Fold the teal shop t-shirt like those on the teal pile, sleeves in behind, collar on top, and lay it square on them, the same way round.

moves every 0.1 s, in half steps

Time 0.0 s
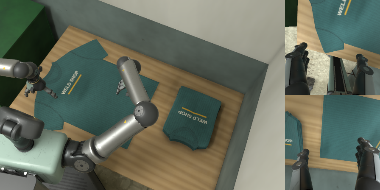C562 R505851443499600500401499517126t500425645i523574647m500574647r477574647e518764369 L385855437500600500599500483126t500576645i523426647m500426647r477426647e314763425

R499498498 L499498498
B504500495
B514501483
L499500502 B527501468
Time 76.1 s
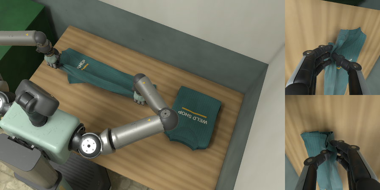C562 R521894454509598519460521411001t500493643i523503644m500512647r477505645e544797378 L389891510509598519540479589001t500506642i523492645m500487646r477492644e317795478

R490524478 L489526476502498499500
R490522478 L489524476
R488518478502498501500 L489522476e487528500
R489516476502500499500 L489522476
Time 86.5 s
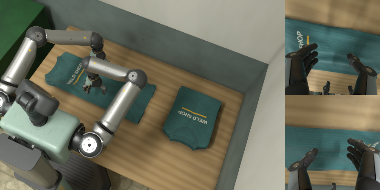C562 R452885461500600500405500530079t500451645i523548646m500548646r477548646e509787422 L456884505500600500596500471079t500549645i523452647m500452646r477452646e390787476

R479510513500512500500t500499500 L527514506500512500500
R482510511500510500500t500499500 L527512506502512501500t500501500
R483510509500510500500 L526512504502512499500
R485510508502510499500e484504512 L520510502501510498500
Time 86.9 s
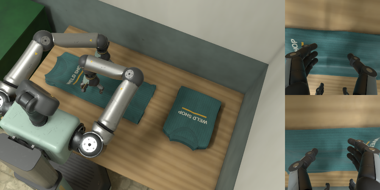C562 R448887464500600499407500537080t500450645i523548646m500548646r477548646e505789426 L462887507500600500593500463081t500550645i523452647m500452646r477452646e398790474

R490504505 L510506501500506500500
R496500501500502500500
hold
hold
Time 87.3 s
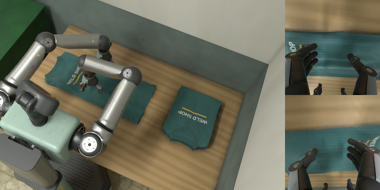C562 R447888465500600500409500541080t500450645i523548646m500548646r477548646e503789427 L464889507500600500591500459081t500550645i523452647m500452646r477452646e400792473

R498506499 L499506498
R498516499 L499516498
R498522499 L499524498
R501526498 L499526498
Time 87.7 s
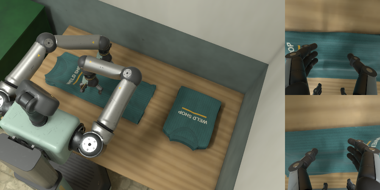C562 R447891465500600500409500541080t500450645i523548646m500548646r477548646e503791427 L464891507500600500591500459081t500550645i523452647m500452646r477452646e400794473

R501530498 L499530498
R499532498 L501532498
R497536497 L499534496
R498536499 L499534498
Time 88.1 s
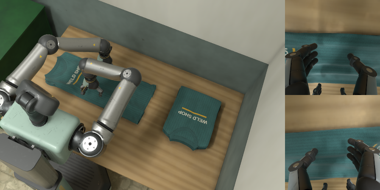C562 R447899465500600500409500541080t500450645i523548646m500548646r477548646e503796429 L464899507500600500591500459081t500550645i523452647m500452646r477452646e401798474

R498534499 L499534498e505538506
R498532499 L501534498e505540506
R499532498 L499532498
R499528498 L499526498
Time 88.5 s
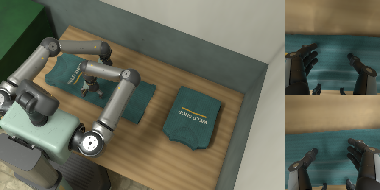C562 R446906466500600499409500541080t500450645i523548646m500548646r477548646e502801431 L465906507500600500591500459081t500550645i523452647m500452646r477452646e402805475

R499524498 L499524496
R498518499 L499520496
R500508500
hold
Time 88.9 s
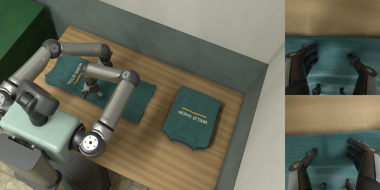C562 R446910466500600500409500541080t500450645i523548646m500548646r477548646e502804431 L465911507500600500591500459081t500550645i523452646m500452646r477451646e403807475

L499500498
Li500499500
hold
R499502498 L499502498
R499504498t500501499i500498500m500498500r500499500 Lt500499500i500502500m500502500r500502500
Rt500504500r500498500e491496503 Lt500496500m500503500r500503500
Rt500508500i500496500m500496500r500496500 Lt500491500i500505500m500505500r500505500
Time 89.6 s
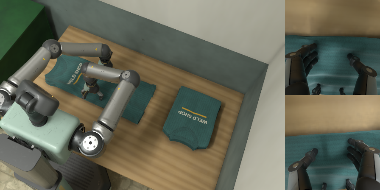C562 R446911466499600500409499541080t500451645i523548646m500548646r477548646e502803431 L465911507499600500591501459080t500550645i523452646m500452646r477451646e403808475

Rt500510500i500495500m500495500r500494500 L499502498t500488499i500506500m500507500r500507500
Rt500507500 Lt500491500
Rt500512499i500492500m500492500r500491500 L499502498t500487499i500509500m500509500r500510500
Rt500509499i500492500m500492500 Lt500491499m500508500
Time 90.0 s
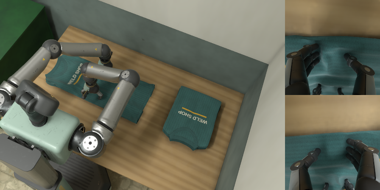C562 R446911466499600500409499541066t500460645i523544646m500543646r477543646e502803431 L465911507499600500591501459063t500539645i523457646m500458646r477458646e403808475

Rt500506499 Lt500495499m500506500r500506500
Rt500503500i500494500m500494500r500494500 Lt500502500i500501500m500501500r500501500
Lt500508501i500497500m500497500r500497500
Rt500501500 Lt500509501i500496500m500496500r500496500
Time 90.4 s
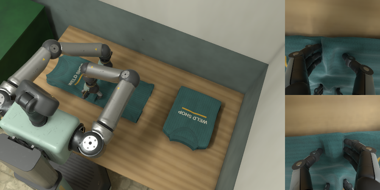C562 R446911466499600500409499541055t500465644i523538646m500538646r477538646e502803431 L464911507499600500591501459056t500535644i523461646m500462646r477461646e403808475

Ri500497500 Lt500509501m500496501r500496501
Lt500507501i500497501m500496501
Rt500499500 Li500497501r500497501
Lt500504500m500497500
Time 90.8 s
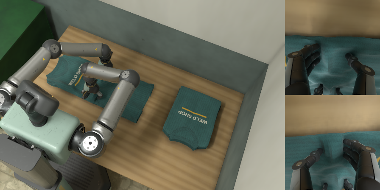C562 R446911466499600500409499541054t500464644i523536646m500536646r477536646e502803431 L465911507499600500591501459070t500545645i523457647m500458647r477458647e403808475

Ri500499500 Lt500500499i500501500m500500501r500501500
Rt500497501i500501501m500501501r500500501 Lt500493499i500504500m500504500r500504500
Rt500495501i500503501m500503501r500503501 Lt500486498i500507499m500507499r500507499
Rt500495500i500503500m500504500 Lt500482498i500510499m500510499r500510499
Rt500495500i500503500r500503500 Li500509499m500509499r500509499
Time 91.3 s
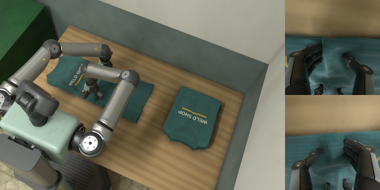C562 R446911466499600500409499541059t500461645i523538646m500538646r477538647e502803431 L465911507499600500591501459049t500532644i523465646m500465646r477465646e403808475

Rt500496500i500504500m500504500r500503500 Lt500493500i500507500m500507500r500507500
Rt500497500r500503500 Li500505500m500505500r500506500
Rt500497500r500503500 Lm500504500
Rt500501500i500499500m500499500r500499500 Lt500501500m500502500r500503500
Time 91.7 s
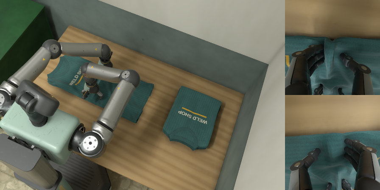C562 R446911466499600500409499541064t500458645i523540646m500539646r477539646e502803431 L465911507499600500591501459041t500529644i523470646m500470646r477469646e403808475

Rt500508499i500496500m500496500r500496500 Lt500505501i500498501m500498501r500498501
Rt500514499i500493500m500493500r500493500 Lt500509501i500494501m500494501r500494501
Rt500517497i500491499m500492499r500491499 Lt500510501i500493501m500492501r500493501
Rt500511499m500493500 Lt500509500i500493500m500492500r500493500
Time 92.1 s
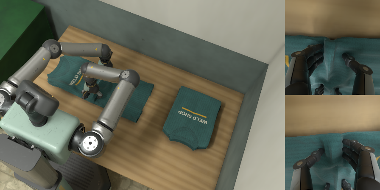C562 R446911466499600500409499541045t500470643i523533646m500533646r477533646e502803431 L465911507499600500591501459053t500536645i523466647m500466646r477466646e403808475

Ri500494500m500494500r500494500 Lt500507500i500494500m500493500r500494500
Rt500501501 Lt500505500i500495500r500495500
Ri500497501m500497500r500496501 Li500496500r500496500
Rt500499500r500498500 Lt500500501i500499500m500499500r500499500
Rt500496501i500501501m500502501r500501501 Lt500492500i500504500m500504500r500504500
